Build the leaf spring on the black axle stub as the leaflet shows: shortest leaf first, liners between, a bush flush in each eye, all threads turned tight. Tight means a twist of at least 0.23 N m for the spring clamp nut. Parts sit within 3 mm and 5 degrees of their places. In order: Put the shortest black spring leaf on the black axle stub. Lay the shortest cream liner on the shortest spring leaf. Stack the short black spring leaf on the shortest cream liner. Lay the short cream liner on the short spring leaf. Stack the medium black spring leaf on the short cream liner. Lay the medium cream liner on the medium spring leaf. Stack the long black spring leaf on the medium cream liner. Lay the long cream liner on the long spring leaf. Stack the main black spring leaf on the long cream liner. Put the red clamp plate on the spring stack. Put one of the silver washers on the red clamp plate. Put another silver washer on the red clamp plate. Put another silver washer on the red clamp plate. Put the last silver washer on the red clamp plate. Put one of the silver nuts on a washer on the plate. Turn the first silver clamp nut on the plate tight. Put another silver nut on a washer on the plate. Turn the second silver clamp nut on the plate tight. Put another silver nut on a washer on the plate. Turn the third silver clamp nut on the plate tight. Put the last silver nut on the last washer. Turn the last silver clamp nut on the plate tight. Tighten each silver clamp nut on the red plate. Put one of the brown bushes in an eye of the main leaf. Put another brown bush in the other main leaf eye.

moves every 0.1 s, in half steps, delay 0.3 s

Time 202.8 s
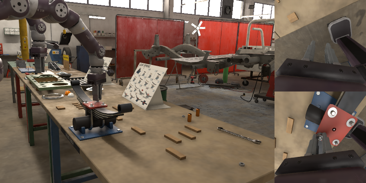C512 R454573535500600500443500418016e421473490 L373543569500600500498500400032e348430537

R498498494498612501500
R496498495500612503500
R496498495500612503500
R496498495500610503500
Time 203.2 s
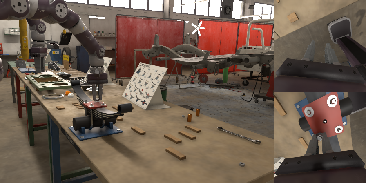C512 R455573535500600500401500484016e421473490 L373543569500600500498500400032e348429537

R496498495500610503500
R495498494500612503500
R495498494500612503500
R493498495500614503500
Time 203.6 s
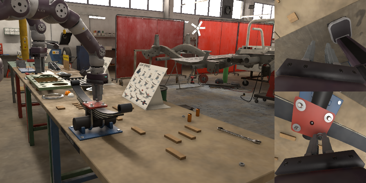C512 R455573535500600500414500551016e421473490 L373543569500600500498500400032e348429537

R495498497500614503500
R495498497500612503500
R495498497500612500500
R495498497500612500500
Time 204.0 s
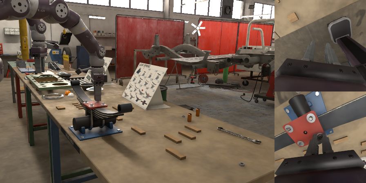C512 R455573535500600500488500599016e421473490 L373543569500600500498500400032e348429537

R495498497500612503500
R495498497500612503500
R496498498501612502500
R496498498500612500500
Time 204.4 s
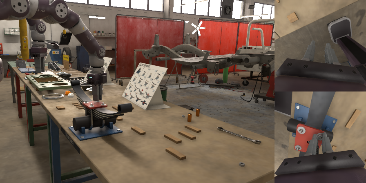C512 R455573534500600499563500577016e421473490 L373543569500600500498500400032e348429537

R496498498500604500500
R496498498500566500500
R496498498500526500500
hold
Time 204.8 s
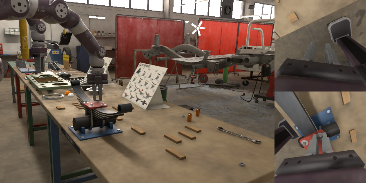C512 R455573534500600499600500508016e421473490 L373543569500600500498500400032e348429537

hold
R496498498500498500510
R496498498500498500508
hold
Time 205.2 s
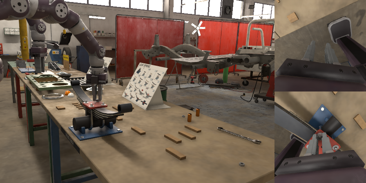C512 R455573534500600500599500488016e421473490 L373543569500600500498500400032e348430537

hold
R502498499500492500500
R500498497500456500500
R500498497500414500500
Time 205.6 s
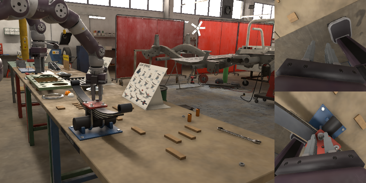C512 R454573534500600499599500488024e421473490 L373543569500600500498500400032e348430537

R499498498501394502500
R499498498501388502500
R500498497502388499500
R500498497502386499500
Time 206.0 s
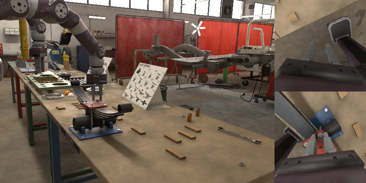C512 R454573534500600499596500528024e421474490 L373543569500600500498500400032e348430537

R497498497500388500500
R497498497500388500500
R500498497500388500500
R500498497500386500500
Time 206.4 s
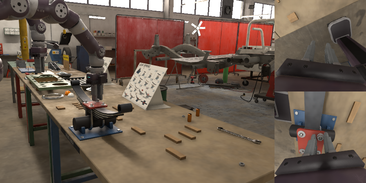C512 R454573535500600500555500584024e421474490 L373543569500600500498500400032e348430537

R499500496500388500500
R497498497500390500500
R499498498500388500500
R499498498503388500500
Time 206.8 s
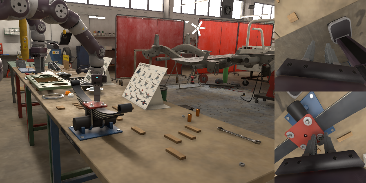C512 R454573535500600499468501595024e421474490 L373543569500600500498500400032e348430537

R499498496503388500500
R500498497500390500500
R500498497499390498500
R500498497502388499500
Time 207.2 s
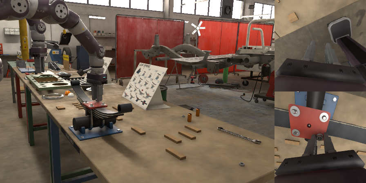C512 R454574535500600500409500542024e421473490 L373543569500600500498500400032e348430537

R500498497502388499500
R499498496500388500500
R497498497500388500500
R499498498502388499500
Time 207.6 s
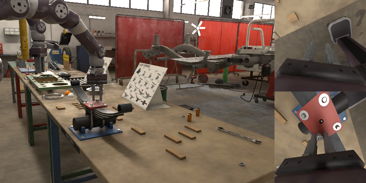C512 R454573535500600500403500474024e421474490 L373543569500600500498500400032e348430537

R499498498502388499500
R500498497502388499500
R499498496500388500500
R499498496500396500500
